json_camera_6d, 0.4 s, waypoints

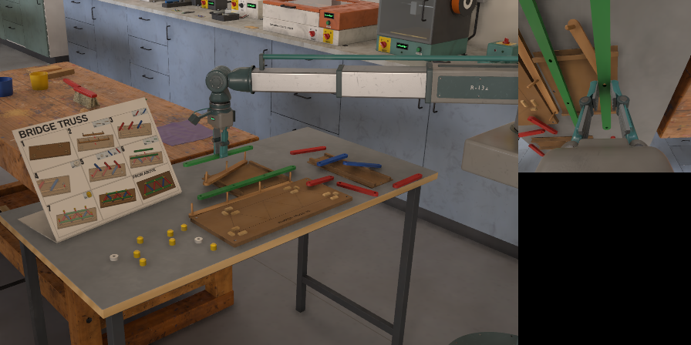R -118 -65 1986, -1 93 38, -62 -30 72, 19. Base. Camera 790, 1 -92 -38
{"arm": {"position": [-0.118, -0.065, 1.986], "rotation": [-0.782, 0.231, -0.579, -0.623, -0.299, 0.722], "gripper": 0.019}, "base": [0.000, 0.000, 0.000]}

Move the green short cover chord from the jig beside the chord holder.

{"arm": {"position": [-0.146, -0.069, 2.080], "rotation": [-0.699, 0.263, -0.665, -0.715, -0.275, 0.642], "gripper": 0.000}, "base": [0.000, 0.000, 0.000]}
